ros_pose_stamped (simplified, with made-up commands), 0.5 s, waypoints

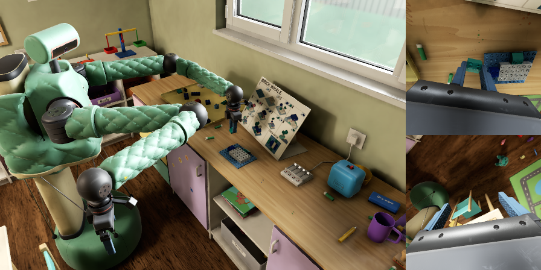R 259 -764 958, 0 0 -100, 0 -100 0, 110. L 865 -126 807, 0 0 -100, 7 -100 0, 30. Camera 420 -1374 1712, 18 79 -58, 97 -24 -3
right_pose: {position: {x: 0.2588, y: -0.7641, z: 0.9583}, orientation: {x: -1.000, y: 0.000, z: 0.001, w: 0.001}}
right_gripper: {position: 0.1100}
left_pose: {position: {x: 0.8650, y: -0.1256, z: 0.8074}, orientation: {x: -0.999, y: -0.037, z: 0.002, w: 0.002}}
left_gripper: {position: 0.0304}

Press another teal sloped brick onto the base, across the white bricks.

right_pose: {position: {x: 0.2589, y: -0.7641, z: 0.9583}, orientation: {x: -1.000, y: 0.000, z: 0.001, w: 0.001}}
left_pose: {position: {x: 0.8176, y: -0.2601, z: 0.7909}, orientation: {x: -0.988, y: -0.152, z: 0.000, w: 0.001}}
left_gripper: {position: 0.0000}
